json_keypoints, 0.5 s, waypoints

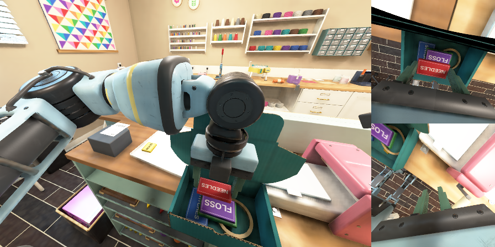R 400 -238 1021, 0 0 -100, 77 -64 0, 24. L 417 18 970, 0 1 -100, 1 -100 -1, 74. Base. Head 18 30. Camera 229 28 1238, 82 27 -50, 31 -95 0
{"right": {"points": [399.5, -238.0, 1141.4, 383.1, -224.1, 1021.3, 417.0, -252.1, 1021.5]}, "left": {"points": [418.0, 16.6, 1090.1, 417.7, -28.8, 969.5, 417.2, 65.0, 970.7]}, "base": [0.0, 0.0, 0.000], "head": [0.316, 0.523]}

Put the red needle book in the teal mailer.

{"right": {"points": [399.5, -237.9, 1141.8, 383.3, -223.8, 1021.7, 417.1, -251.9, 1021.9]}, "left": {"points": [419.9, 2.1, 1023.0, 420.3, -39.3, 902.8, 419.6, 44.6, 903.2]}}
